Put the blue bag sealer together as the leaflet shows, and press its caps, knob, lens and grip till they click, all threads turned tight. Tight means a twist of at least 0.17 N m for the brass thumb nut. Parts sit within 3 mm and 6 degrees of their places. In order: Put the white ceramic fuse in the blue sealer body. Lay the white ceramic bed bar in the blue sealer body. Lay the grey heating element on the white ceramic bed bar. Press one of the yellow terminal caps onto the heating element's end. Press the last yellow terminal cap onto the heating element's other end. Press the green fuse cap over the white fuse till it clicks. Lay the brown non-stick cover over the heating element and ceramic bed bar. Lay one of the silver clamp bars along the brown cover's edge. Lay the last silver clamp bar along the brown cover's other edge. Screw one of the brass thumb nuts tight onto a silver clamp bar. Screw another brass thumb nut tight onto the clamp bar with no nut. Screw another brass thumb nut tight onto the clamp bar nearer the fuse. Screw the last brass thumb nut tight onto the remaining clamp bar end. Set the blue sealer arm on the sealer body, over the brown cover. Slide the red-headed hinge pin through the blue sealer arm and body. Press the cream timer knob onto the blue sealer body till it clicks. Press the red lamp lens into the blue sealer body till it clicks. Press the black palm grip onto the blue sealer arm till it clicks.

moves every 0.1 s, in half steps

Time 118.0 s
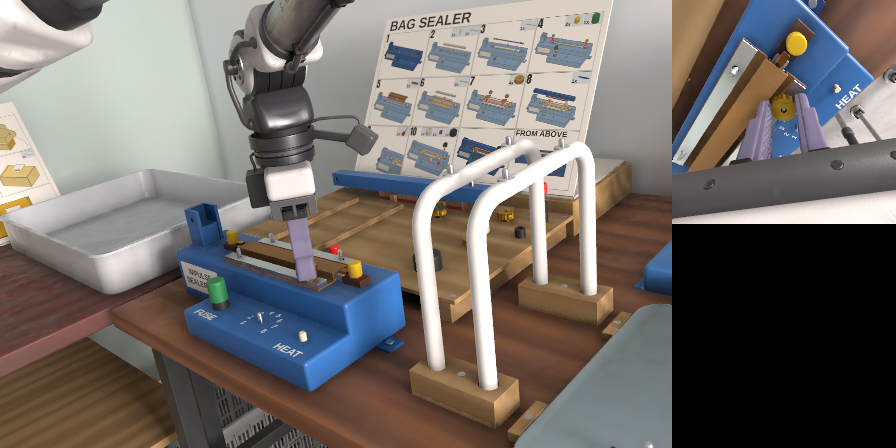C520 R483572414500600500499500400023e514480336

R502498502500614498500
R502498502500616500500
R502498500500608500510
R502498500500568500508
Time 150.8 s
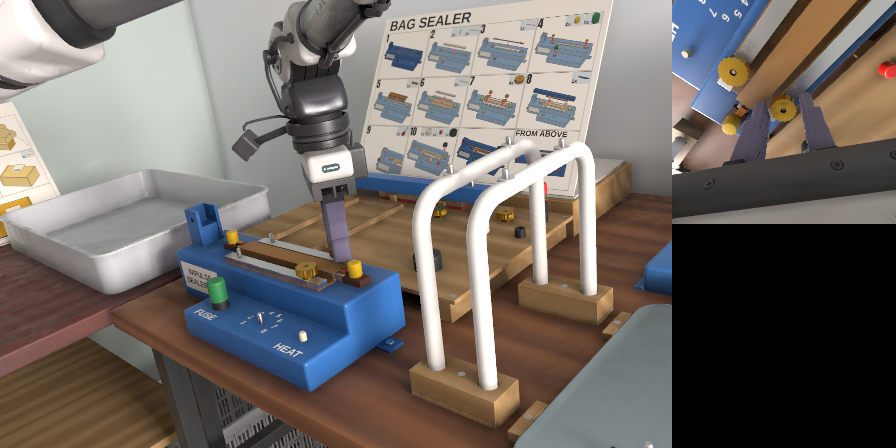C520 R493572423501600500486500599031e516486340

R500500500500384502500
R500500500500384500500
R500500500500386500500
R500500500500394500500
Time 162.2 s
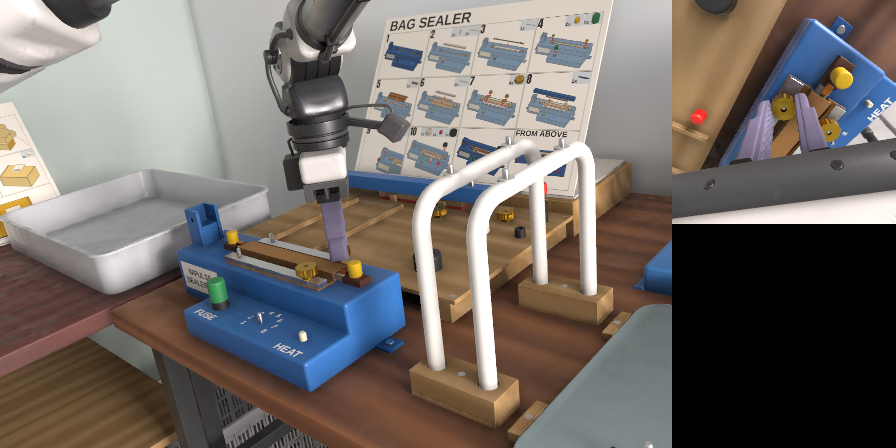C520 R493572423500600500489500401023e515480342

R502500500500616500500
R502500500500616500500
R502500500500608498510
R502500500500568498508
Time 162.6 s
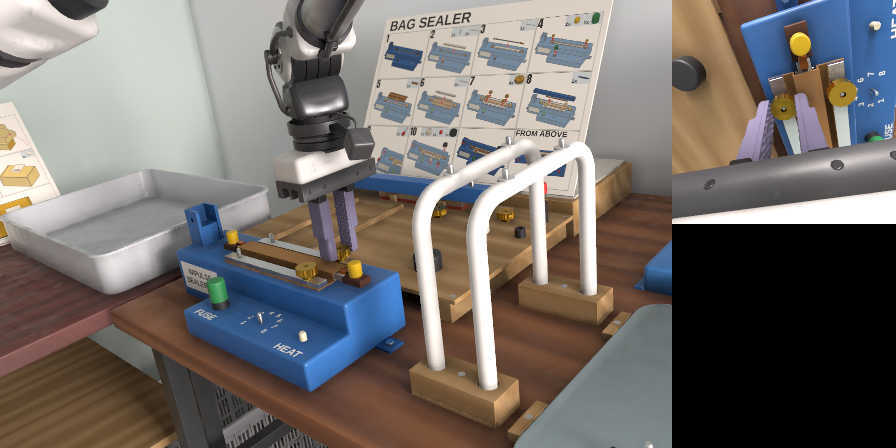C520 R493572423500600500420500440023e514478343

R502500500500526500500
hold
hold
hold
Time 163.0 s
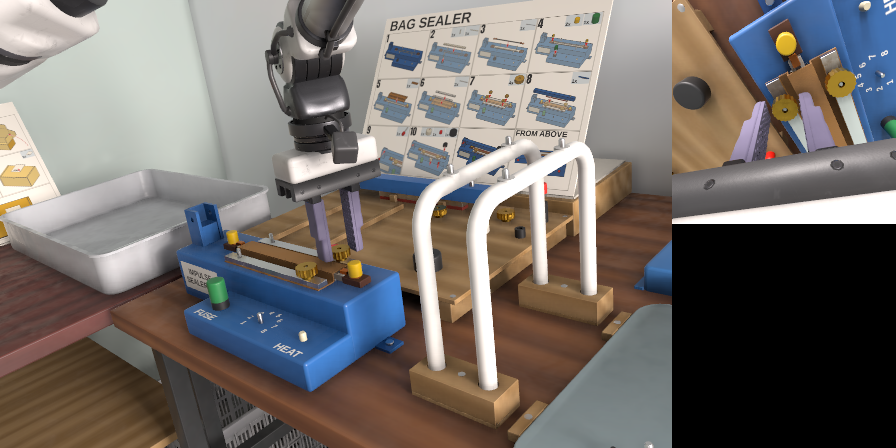C520 R493572423500600500413500450031e514477343

hold
hold
R500500500500458500500
R500500500500414500500e503514494
R500500500500394500500
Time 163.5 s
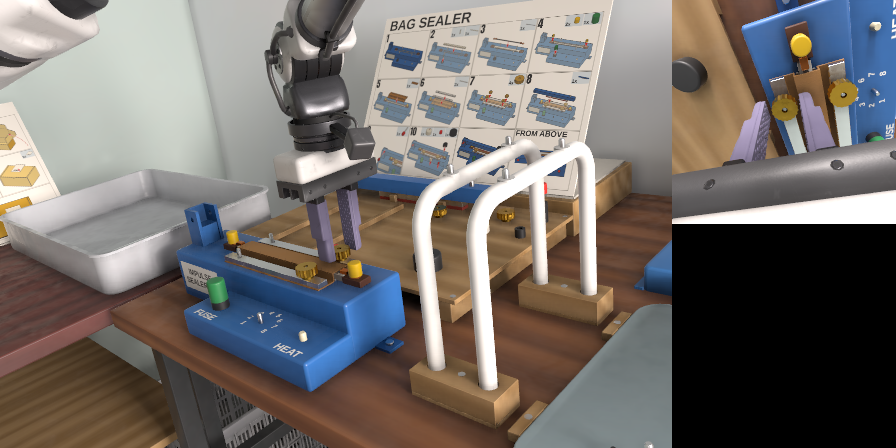C520 R493572423500600500432500427031e514478343

R500500500500394500500
R500500500500394500500
R500500500500394500500
R500500500500394500500
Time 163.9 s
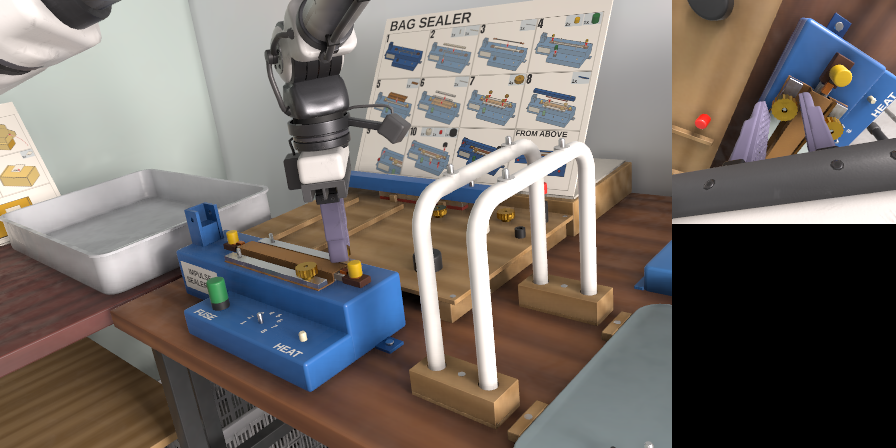C520 R493572423500600500502500400031e515481342

R500500500500394500500
R500500500500394500500
R500500500500394500500
R500500500500394500500
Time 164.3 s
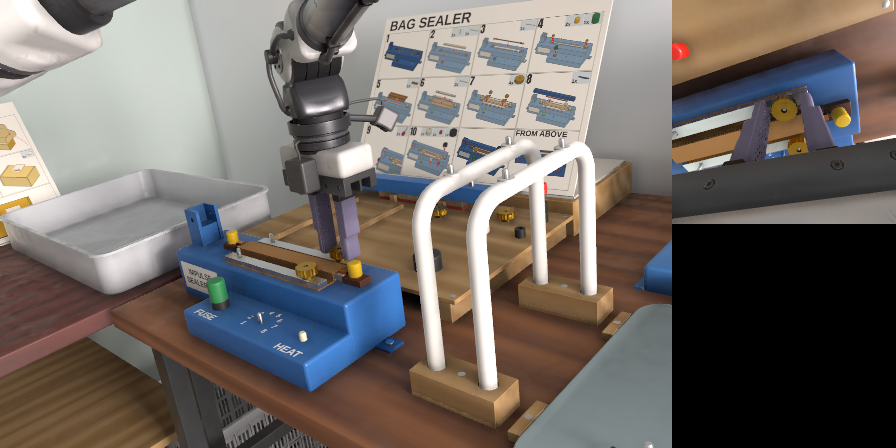C520 R493572423500600500564500423031e515482342

R500500500500394500500e503514494
R500500500500394500500
R500500500500394500500
R500500500500394500500
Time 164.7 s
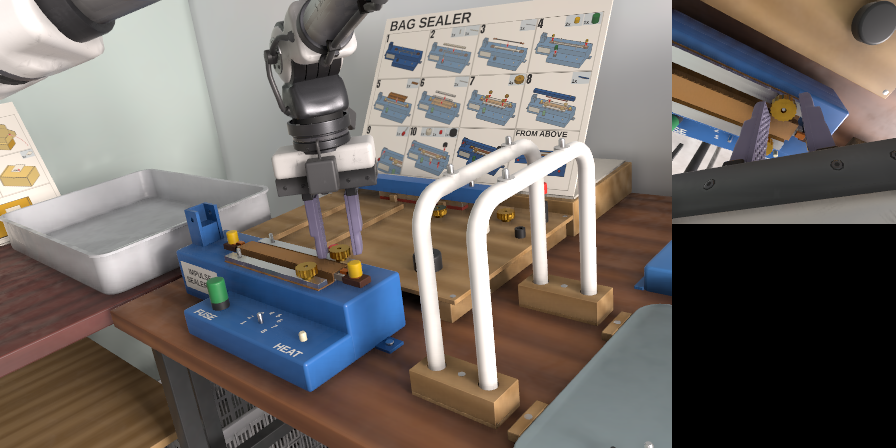C520 R493572423500600500600500499031e516484341

R500500500500394500500
R500500500500392500500
R500500500500392500500
R500500500500394500500
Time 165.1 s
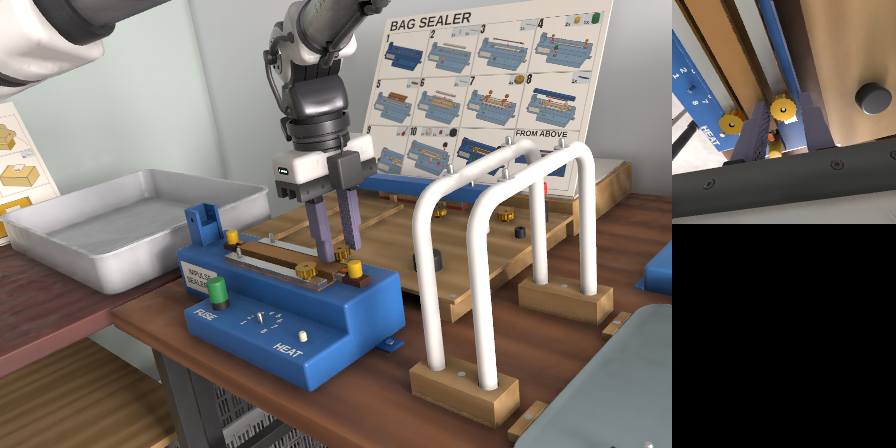C520 R493572423500600500571500570031e516485340

R500500500500394500500
R500500500500394500500
R500500500498394500500e502510500
R500500500498394500500
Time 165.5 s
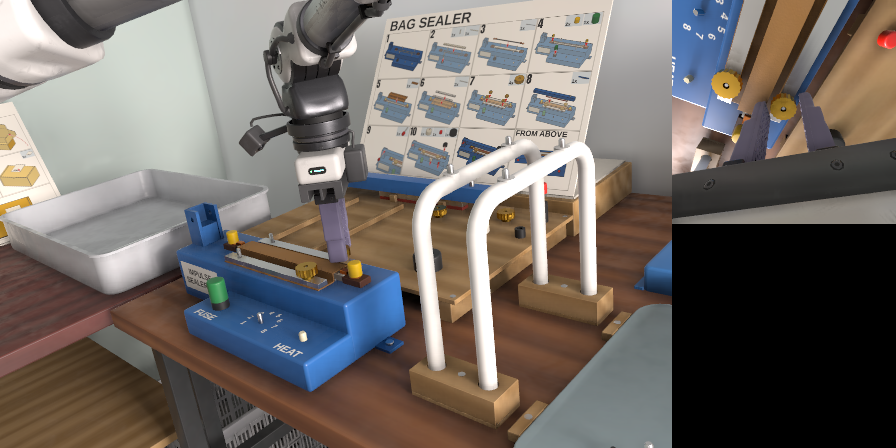C520 R493572423501600500503500600031e516486340

R498500500500400502500
R500500500500436500500
R500500500500476500500
hold
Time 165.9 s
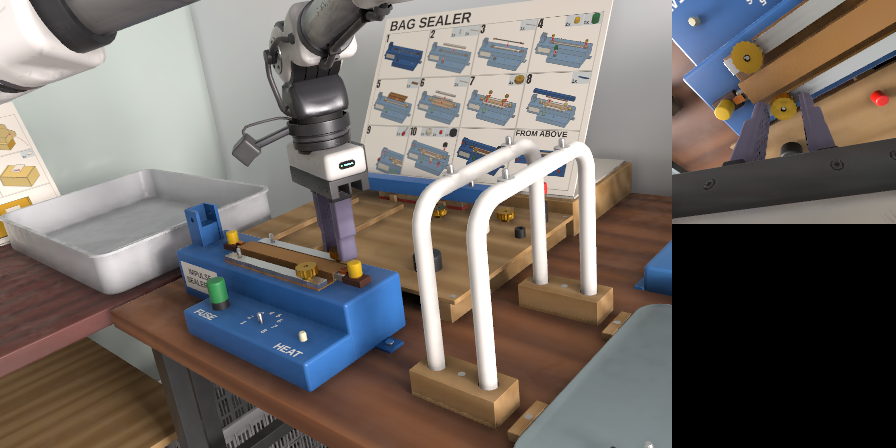C520 R493572423500600500456500590031e516487340

R500500500500500500483
hold
hold
hold
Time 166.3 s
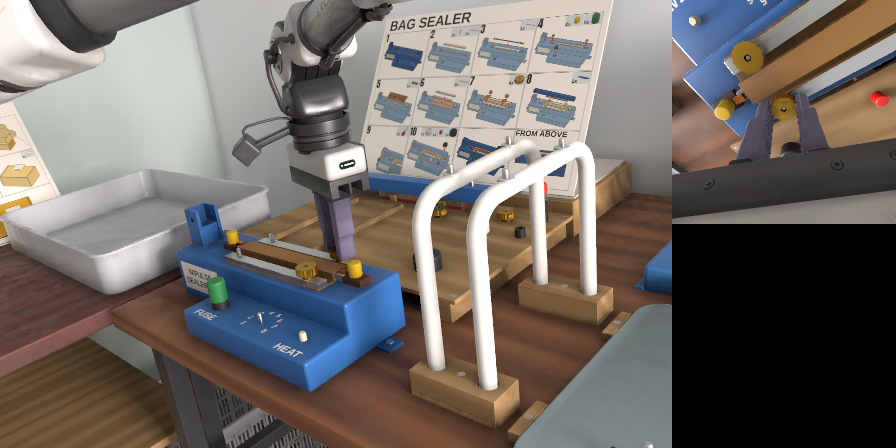C520 R493572423500600500456500590023e516487340

hold
hold
R500500500500546500500
R500500500500590500500
R500500500500610500500
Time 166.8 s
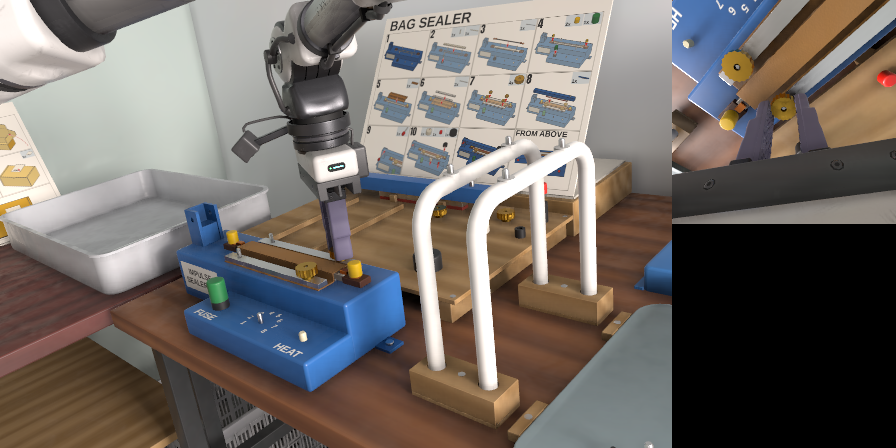C520 R493572423500600500486500599023e516487340

R500500500500610500500
R500500502500610500500
R500500502500610500500
R500500502500612500500
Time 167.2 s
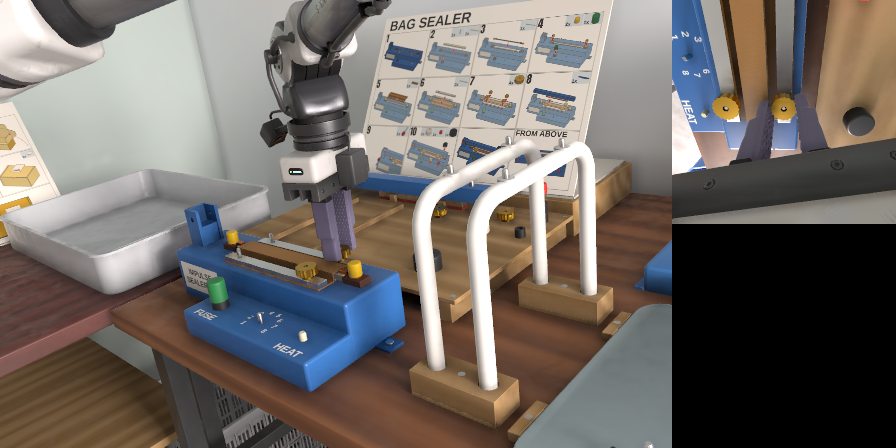C520 R493572423500600500561500579023e516485340

R500500502500612500500
R500500502500612500500
R500500502500610500500e500500500
R500500502500610500500
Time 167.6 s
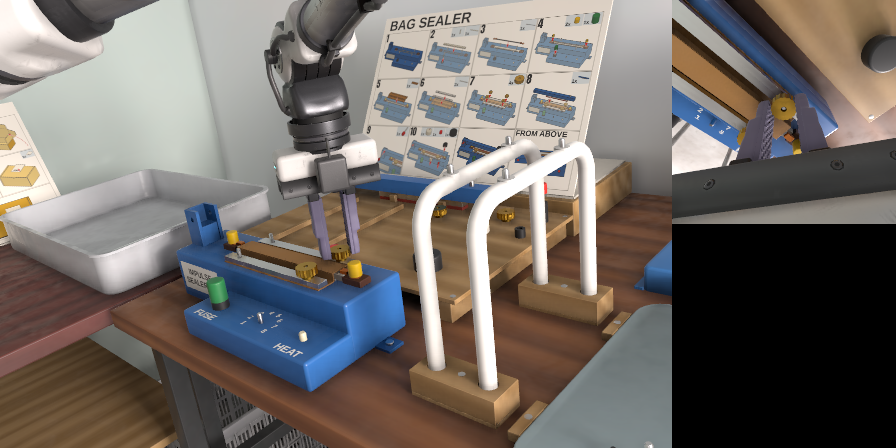C520 R493572423500600499599500510023e516484341

R500500502500612498500
R500500502500612498500
R502500502502612498500
R502500502502612498500
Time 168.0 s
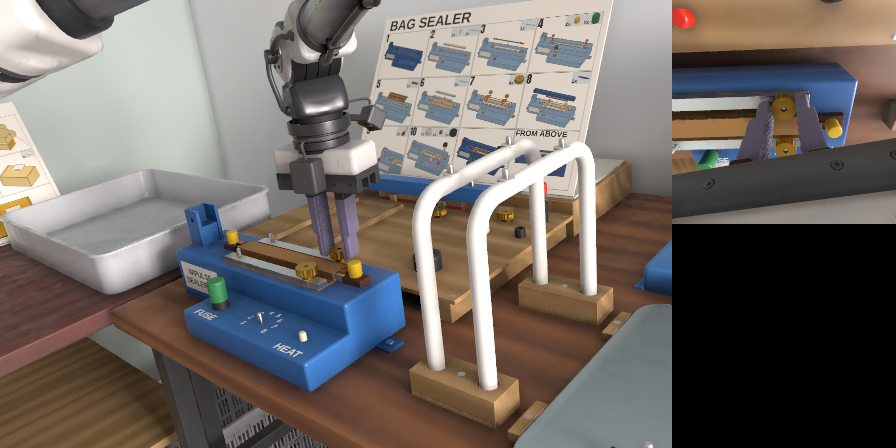C520 R493572423500600499583500444023e515483341

R502500502500612500500
R500500500500612500500
R500500500500612500500
R500500500500614500500
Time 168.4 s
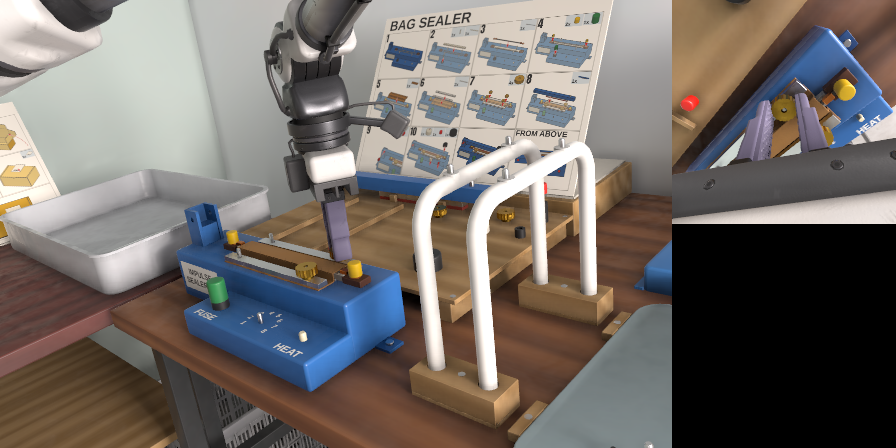C520 R493572423500600500517500402023e515481342

R500500500500606500500
R500500500500568500500
hold
hold
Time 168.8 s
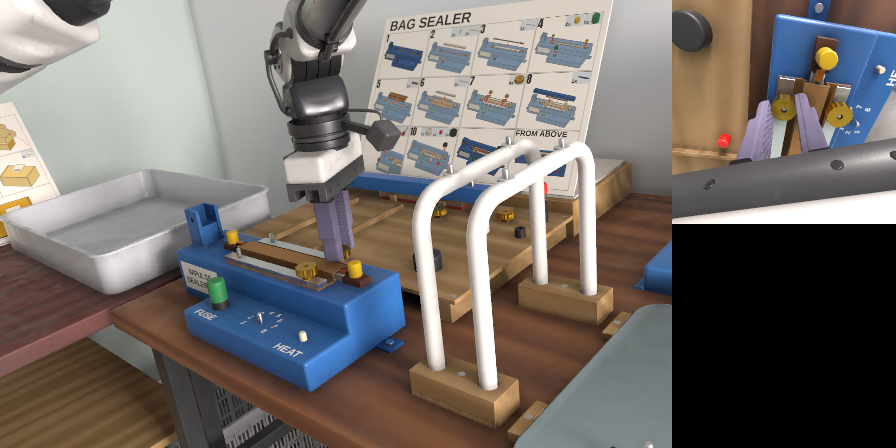C520 R493572423500600500459500409023e515479342

hold
R500500500500502500510
R500500500500502500509
hold
hold
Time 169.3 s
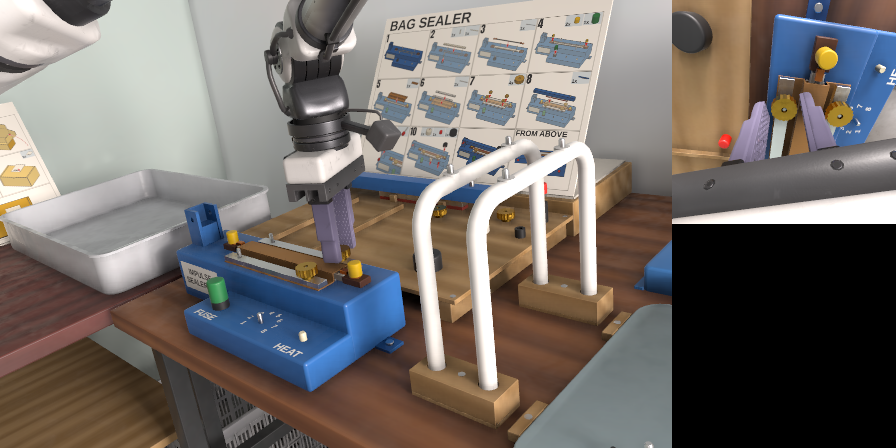C520 R493572423500600500458500409032e515479342

hold
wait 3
R502484504500498500500
R507470511500492500500
R527470539500466500500
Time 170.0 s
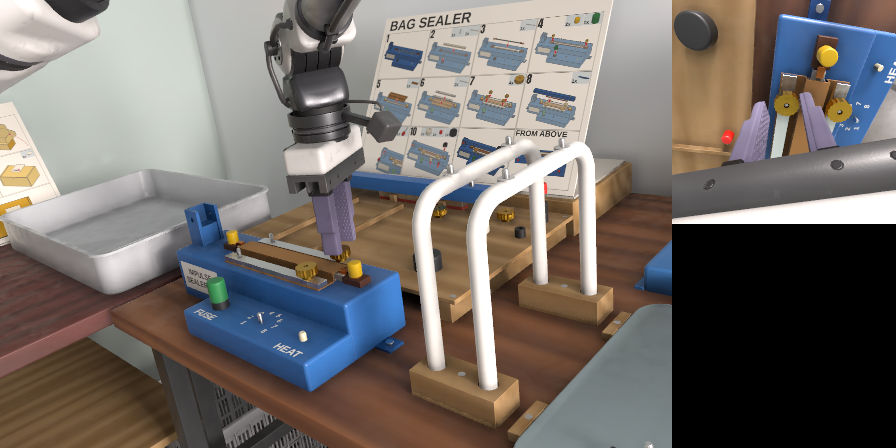C520 R493569424500600500460500408032e514478342

R548480569500440500514
R560490588500424500500e511534565
R563494594500420500500e510540571
R563498594500418500500
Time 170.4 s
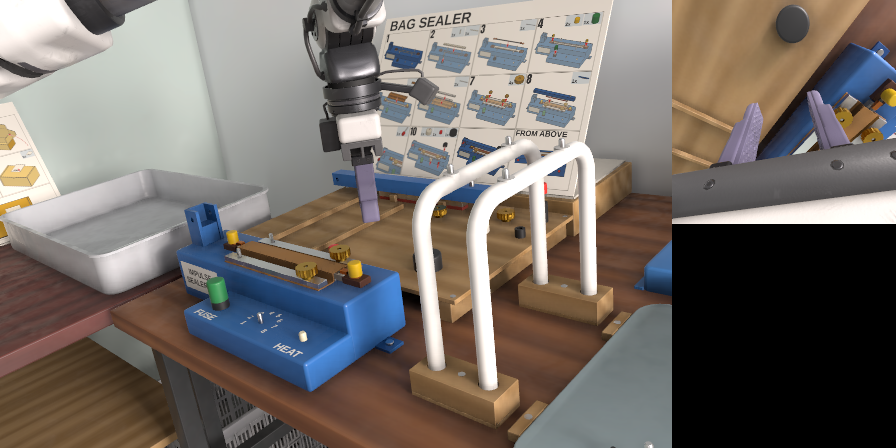C520 R505566441499600500509500400046e516483354

R563500594500418498500
R563504594502418498500
R565506593502418500500
R565512591502420500500
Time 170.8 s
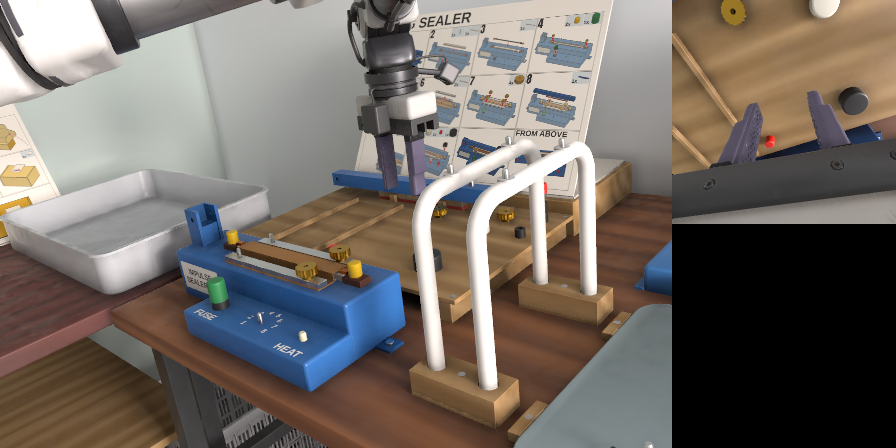C520 R516566458499600499557500418046e515491372

R560520590502422498500
R550532573502436498500
R538540554502452498500
R523538530502474498500
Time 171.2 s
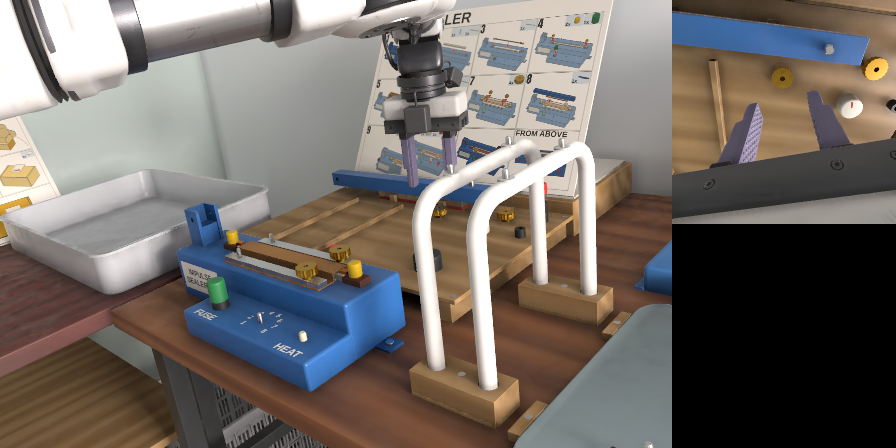C520 R528572475498600500591502459046e510500388

R509528511502490498500
R502516502
hold
hold
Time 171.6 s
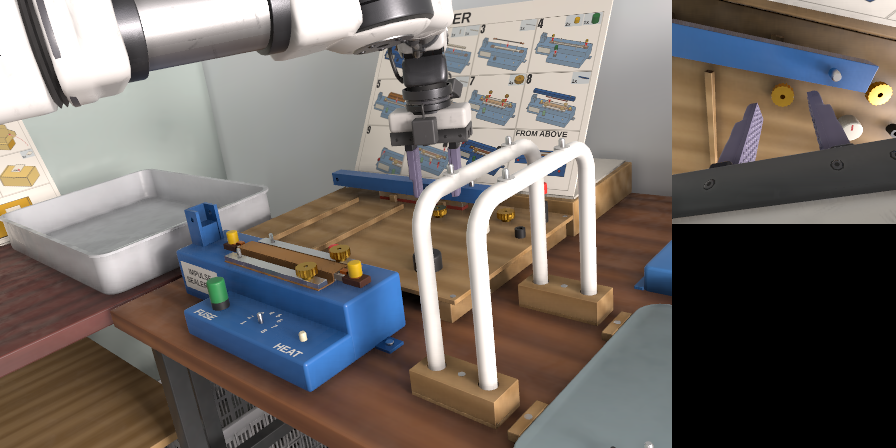C520 R529576477499600500593501464046e509502390

hold
R500508500
R500518500
R500526500500502500500
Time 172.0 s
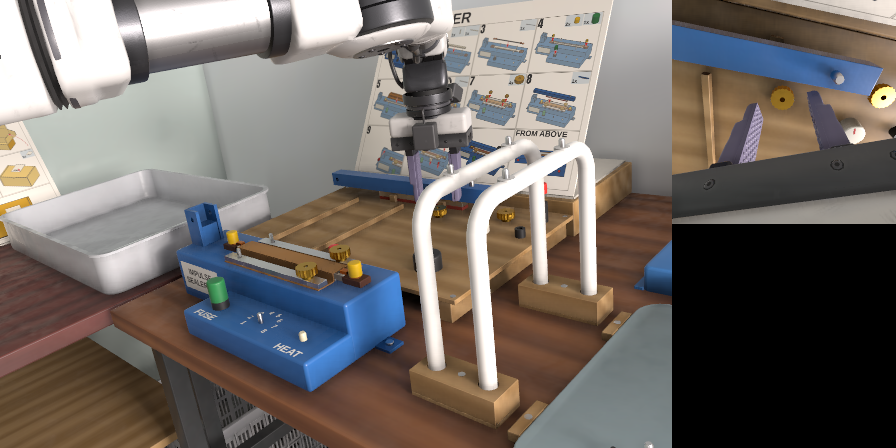C520 R529579477499600500593501463046e509503390

R500528502
R500524502
R500516500
R500508498
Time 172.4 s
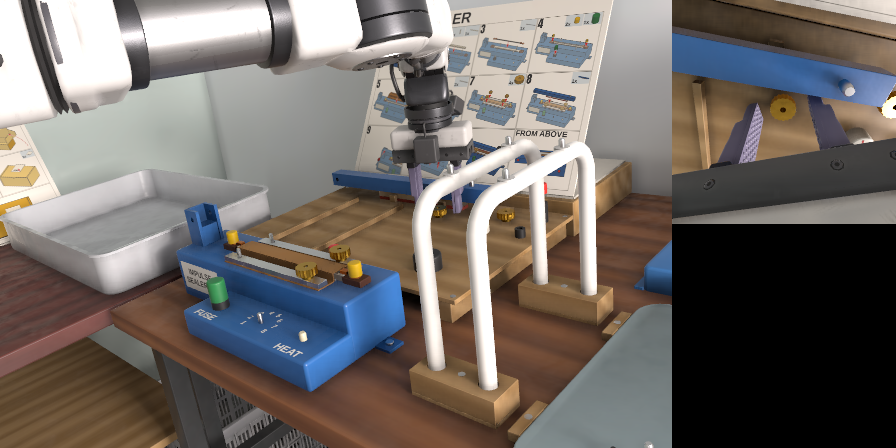C520 R529583477499600500593501463046e509506391

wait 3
R500500500500500500460
R500500500500500500460
R500500500500500500460
hold
hold
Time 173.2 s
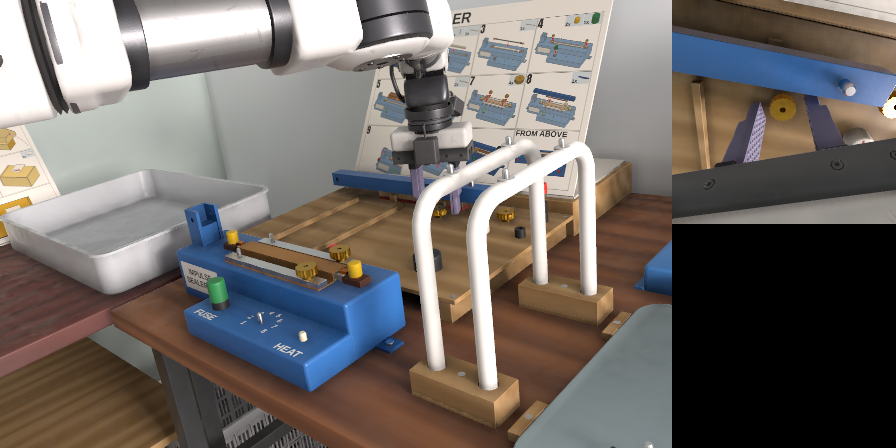C520 R529583477499600500593501463033e509506391

R500500500500500500467
hold
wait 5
R500484500
R498466500500498500500
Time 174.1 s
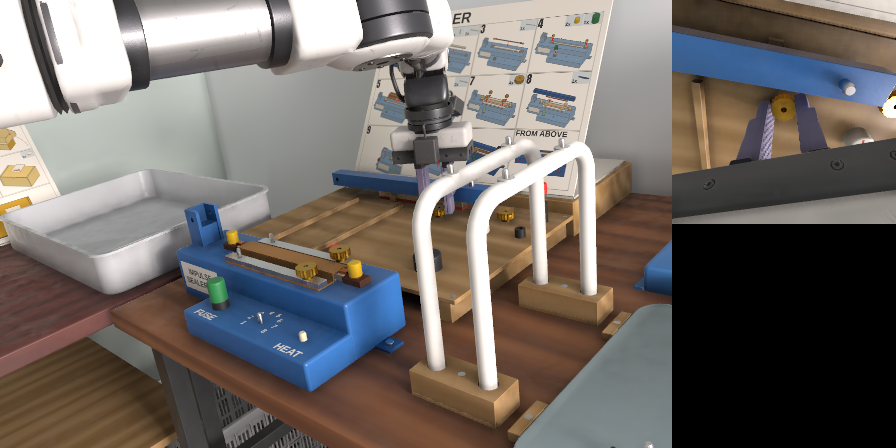C520 R529582477499600500593501463023e509505390

R487438493500484500500
R472422485500468500500
R455428475498448500500
R442450466498432500500
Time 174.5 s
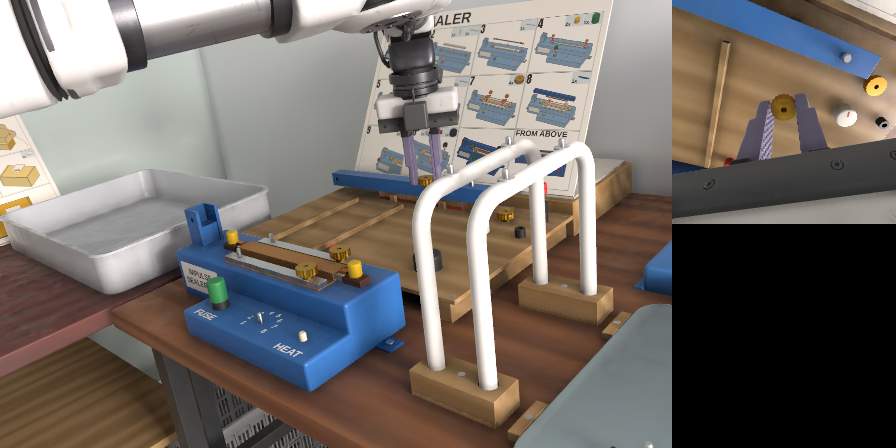C520 R523568474500600500599500484023e511497385

R435470463498424502500
R435484461500422502500
R433494461500422502500
R433498463498422500500
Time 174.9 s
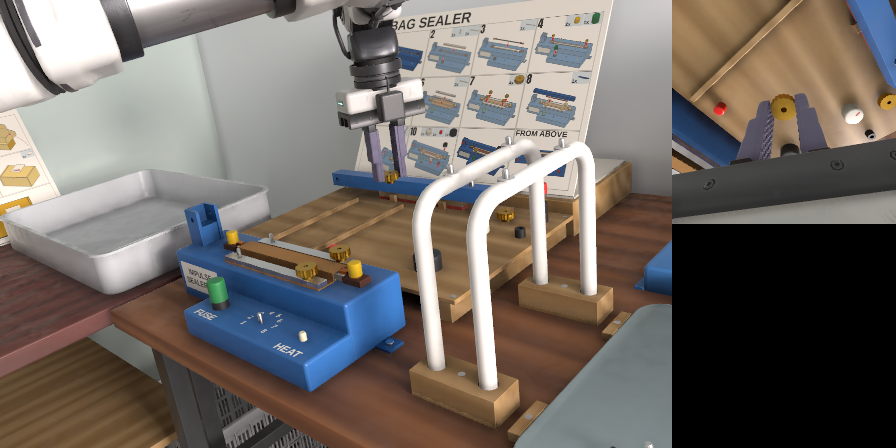C520 R510564466500600501592500539023e514493376

R435500463498422500500
R435500463498422502500
R435500463500424502500
R435500463500424500500
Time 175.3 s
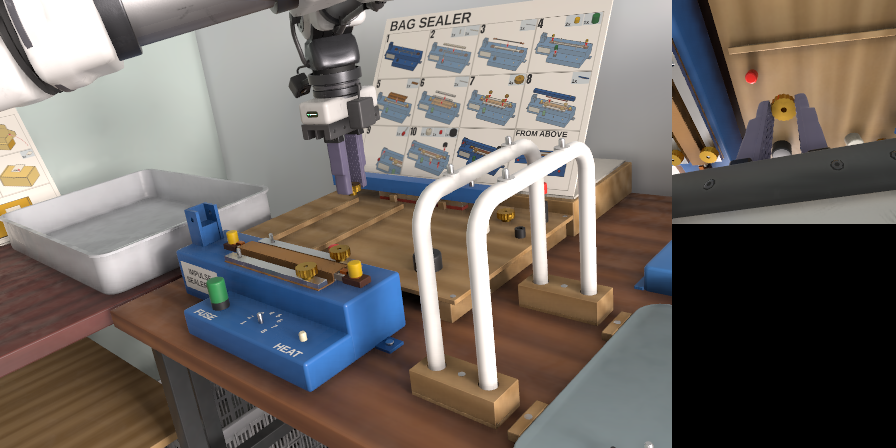C520 R498564459500600500562500578023e515492371

R435500463500424500500
R435500463498424500500
R435500461498424500500e503510490
R435500461498422502500e503510490
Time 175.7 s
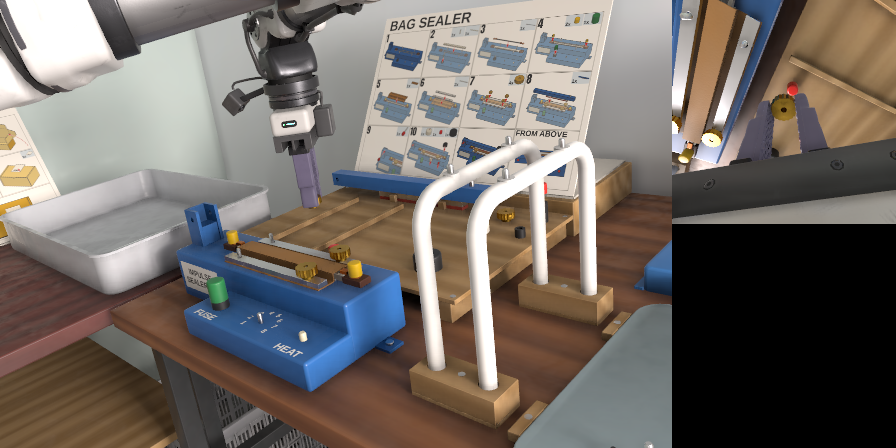C520 R483564450501600500504500600023e516492367

R437500463500422502500
R435502463500424500500
R435502463500426500500
R438504465498428500500
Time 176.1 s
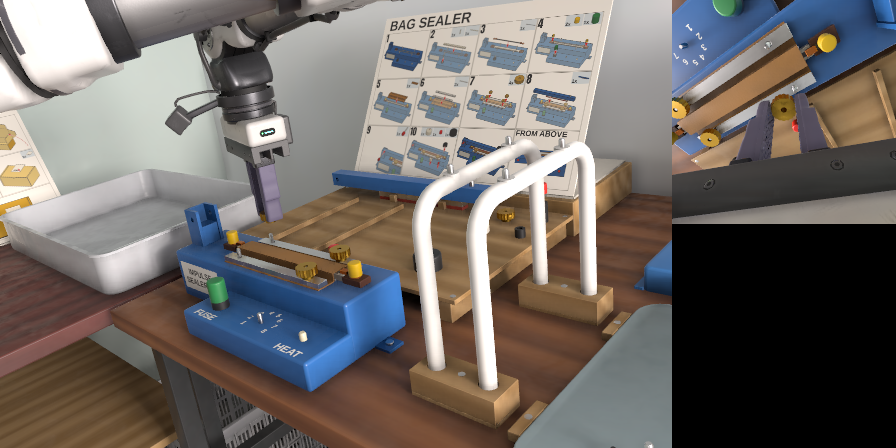C520 R470564442501600500450500587023e516493366

R448506470498436500500
R459510474498448500500
R474514485500468502500
R487516493500486502500
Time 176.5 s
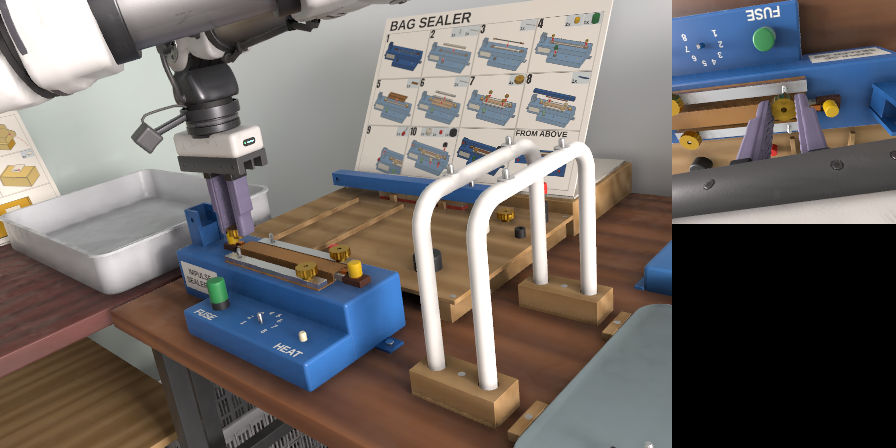C520 R461566437500600500422500562023e516493367

R496512498
hold
R500500500
hold
hold
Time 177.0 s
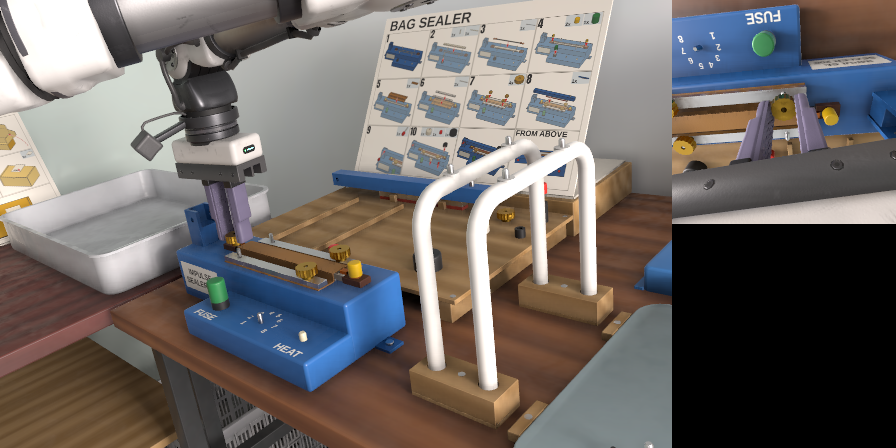C520 R460568437500600500421500561023e516494367

Re496474502
Re491448507
Re487436510
Re485438510
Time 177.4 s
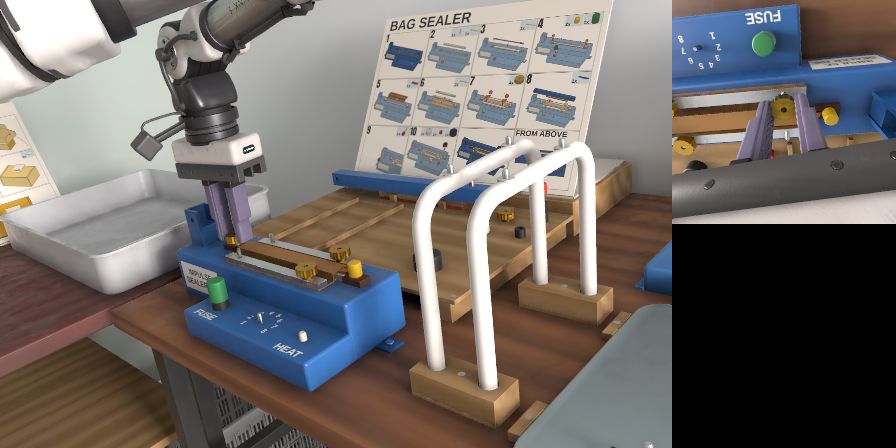C520 R460568437500600500421500561023e515486368

R502500500
hold
Re498492500
hold
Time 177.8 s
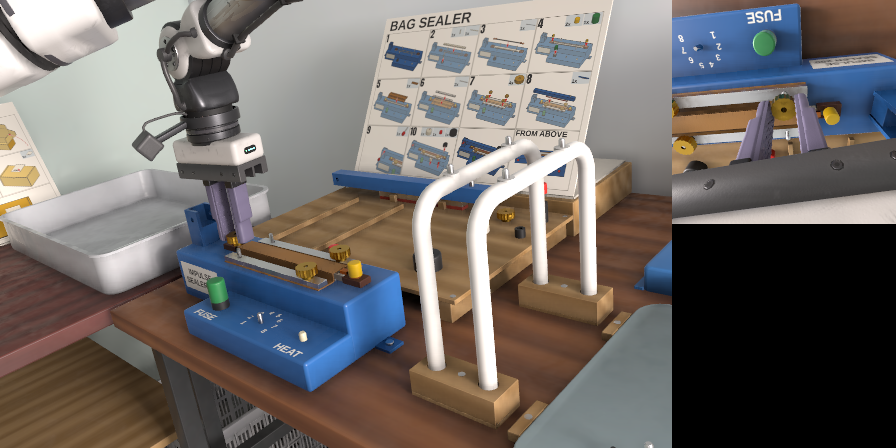C520 R461568437500600500421500561023e513481369

hold
hold
R500504500
R498510498
R498514498
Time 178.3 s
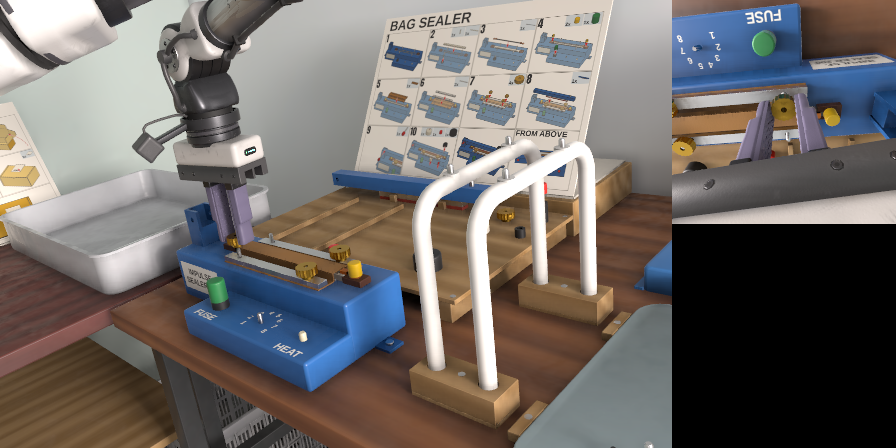C520 R460569437500600500421500561023e513481369

R500514500
R500514500
R500510500
R500506500
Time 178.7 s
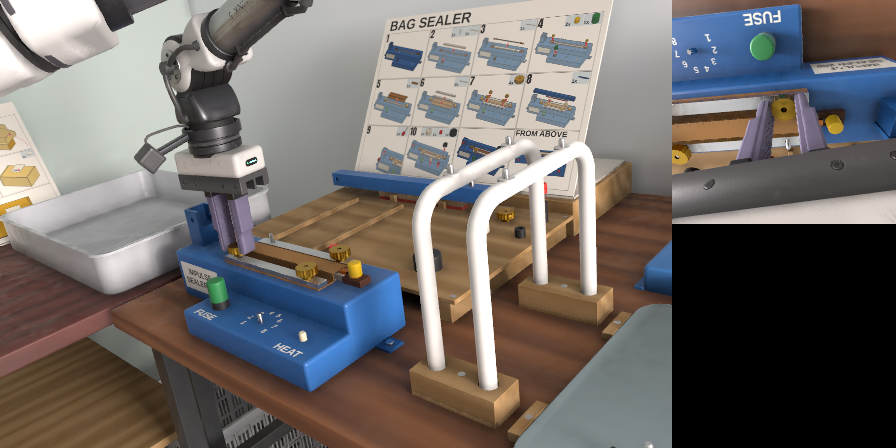C520 R460571437500600500421500561023e514482370

hold
hold
R500502500500544500500
R500502500500586498500
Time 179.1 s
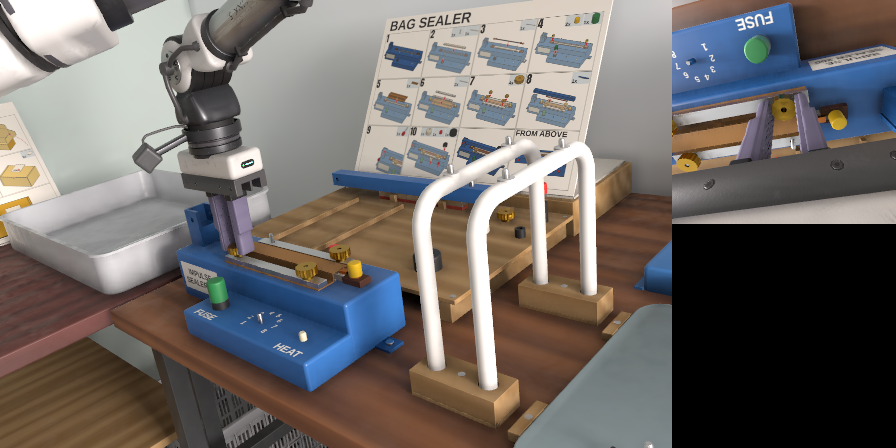C520 R460571437500600500435500576023e514482370

R500502500500606498500
R500502500500608500500
R500502500500608500500
R500502500500608500500
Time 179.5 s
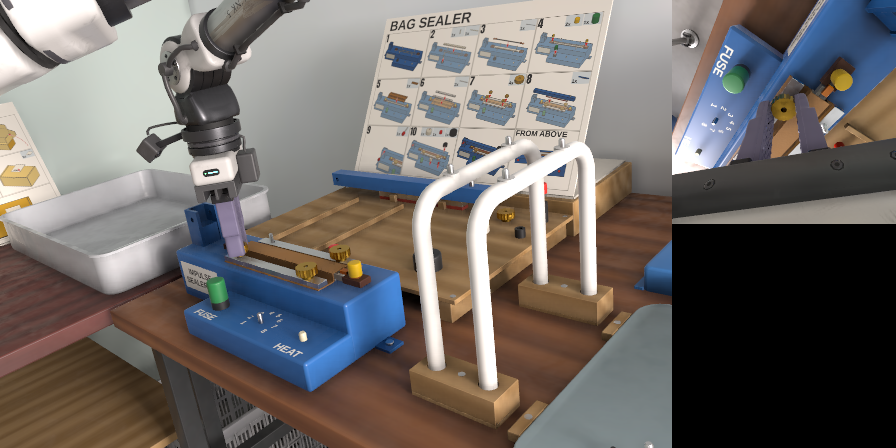C520 R460571436500600500507500600023e513481371

R500502500500608500500
R500502500500608500500
R500502500500608500500
R500502500500608500500
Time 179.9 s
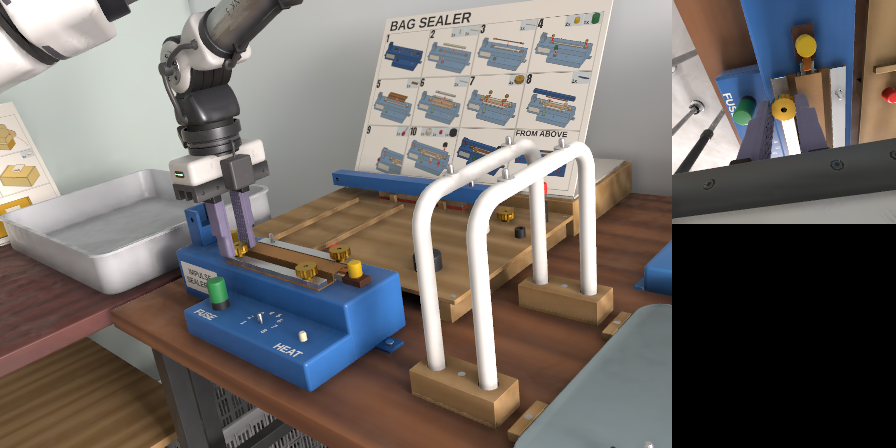C520 R460571436500600500575500566023e512479371

R500502502500608500500
R500502502500608500500
R500502502500608500500
R502502502500608500500
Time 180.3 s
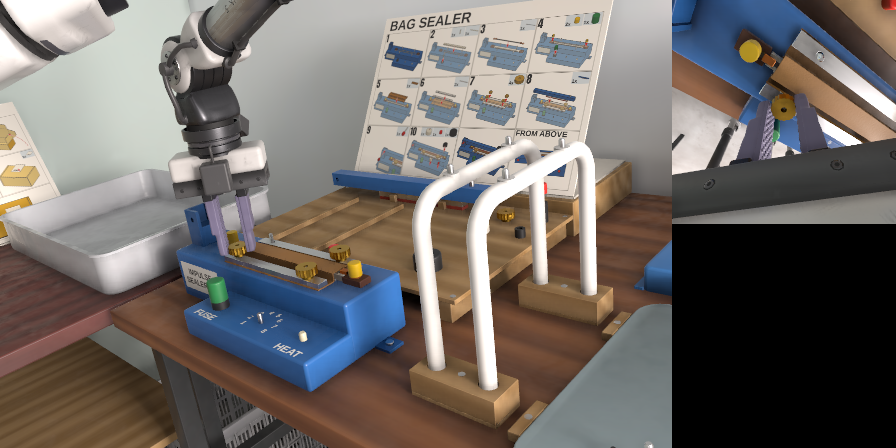C520 R460571436500600500600500493023e512477372

R502502502500608500500e504510498
R502502502500608498500e509524495
R502502502500608498500
R502500502500608500500
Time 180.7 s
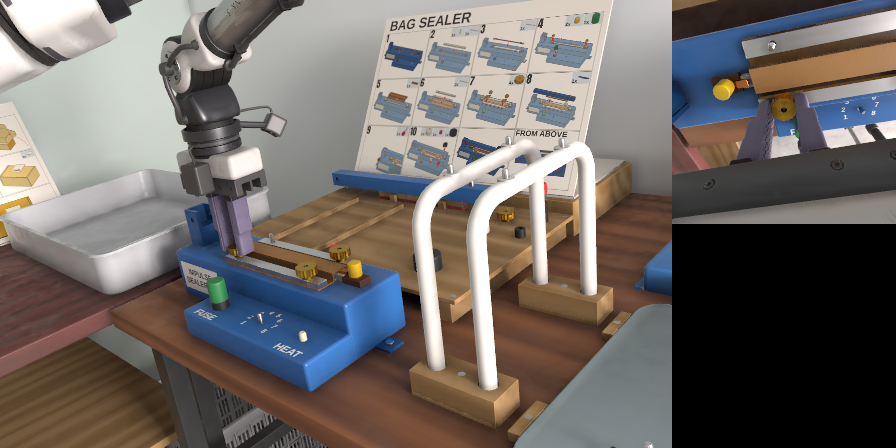C520 R460571436500600500566500425023e513480371

R502500502500608500500
R502500502500608498500
R502500502500608498500
R502500500500608498500
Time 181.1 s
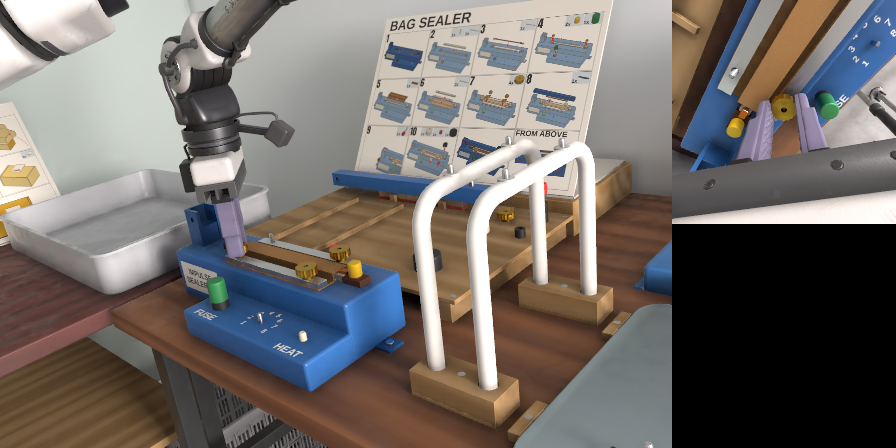C520 R460572437500600500504500400023e512477372

R502500500500608500500
R502500500500600500510
R502500500500564500508
hold
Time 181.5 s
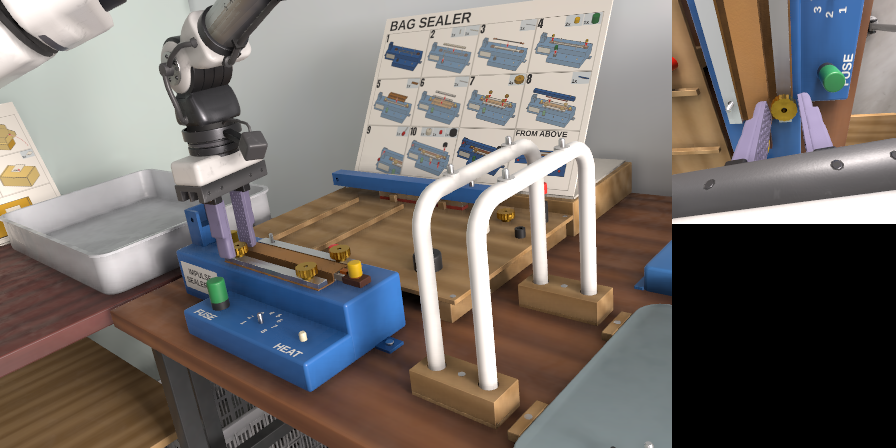C520 R460572437500600500441500420033e511476372

hold
hold
hold
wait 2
R500500500500454500500
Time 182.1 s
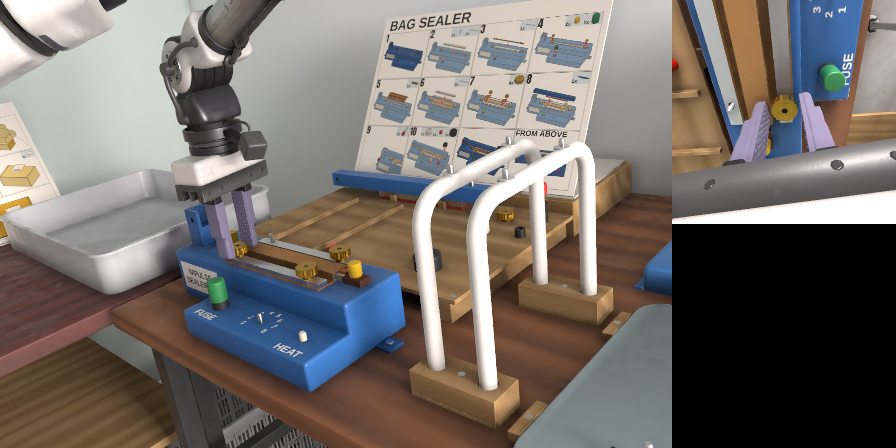C520 R460572437500600500441500419031e511475372

R500500500500408500500
R500502500500388500500
R500502500500386500500
R500500500500384500500
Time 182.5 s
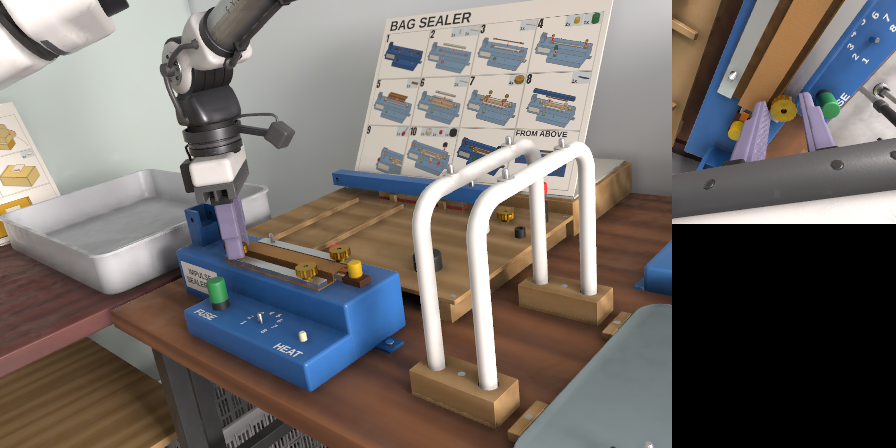C520 R460572436500600500510500400031e512478371

R500500500500384500500
R500500500500386500500
R500500500500386500500
R500500502500384500500
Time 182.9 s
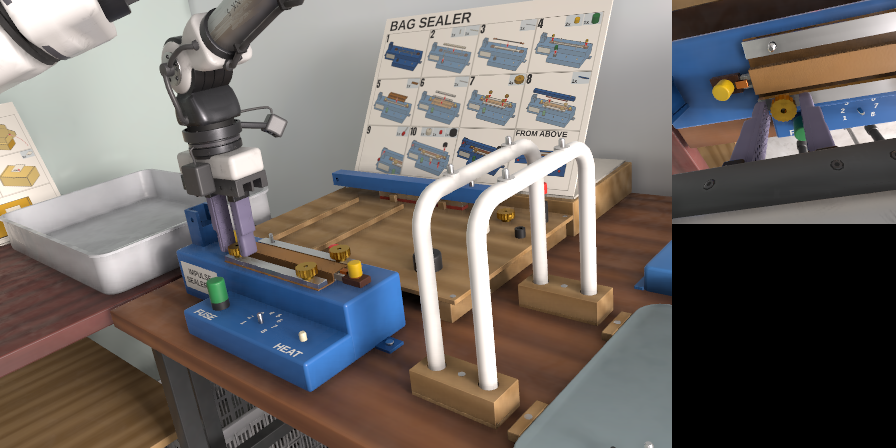C520 R460572436500600499580500440031e513479371

R500500500500384500500
R500500500500386500500e506514495
R500500500500386500500
R500500500500386502500
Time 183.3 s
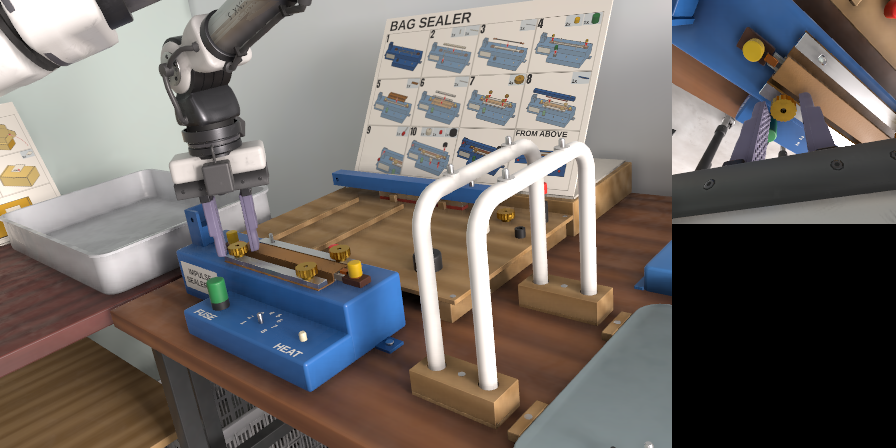C520 R460572437500600499598500520031e513482371

R500500500500384502500
R500500500500384500500
R500500500500384500500
R500500500500386500500
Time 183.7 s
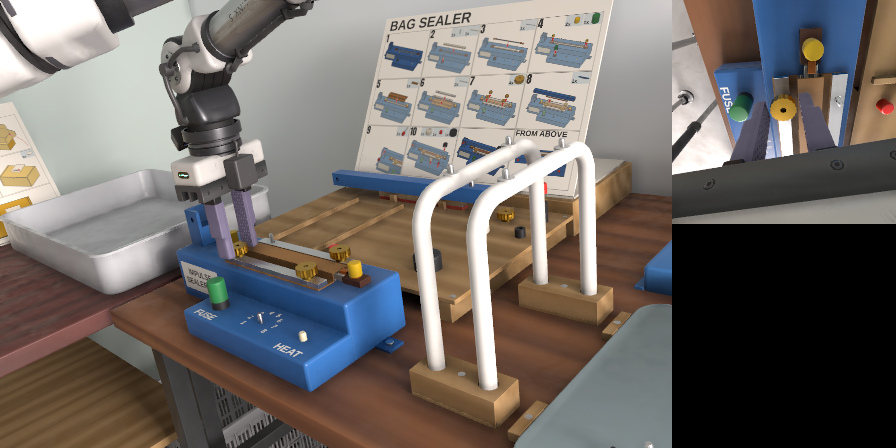C520 R460572437500600500551500586031e514483370

R500500500500386500500
R498500500500386500500
R498500500500384500500
R500500500500384500500
